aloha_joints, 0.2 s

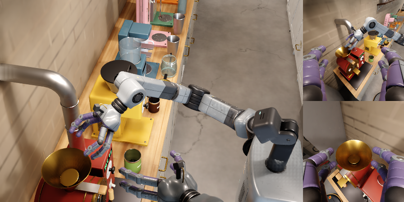R joints 72 41 -44 95 -103 68 -90, 732 -26 604, 60 57 -56, 69 -72 0, 108, tips 22 -64 176, 22 63 176, -22 63 176, -22 -63 176. L joints 48 59 13 127 -80 85 -91, 444 166 776, 67 -65 -35, -73 -66 -18, 151, tips 22 88 176, 22 -88 176, -22 -88 176, -22 88 176. Torso joints 879. Camera 338 811 1675, 12 -71 -69, -98 -19 2
[0.839, 1.034, 0.224, 2.216, -1.402, 1.479, -1.585, 1.00, 0.022, 0.088, 0.176, 0.022, -0.088, 0.176, -0.022, -0.088, 0.176, -0.022, 0.088, 0.176, 1.250, 0.719, -0.765, 1.652, -1.802, 1.192, -1.570, 0.71, 0.022, -0.064, 0.176, 0.022, 0.063, 0.176, -0.022, 0.063, 0.176, -0.022, -0.063, 0.176, 0.879]

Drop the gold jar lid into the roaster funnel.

[0.838, 1.035, 0.224, 2.216, -1.403, 1.479, -1.586, 1.00, 0.022, 0.088, 0.176, 0.022, -0.088, 0.176, -0.022, -0.088, 0.176, -0.022, 0.088, 0.176, 1.246, 0.777, -0.732, 1.704, -1.756, 1.226, -1.566, 0.71, 0.022, -0.064, 0.176, 0.022, 0.064, 0.176, -0.022, 0.064, 0.176, -0.022, -0.064, 0.176, 0.879]
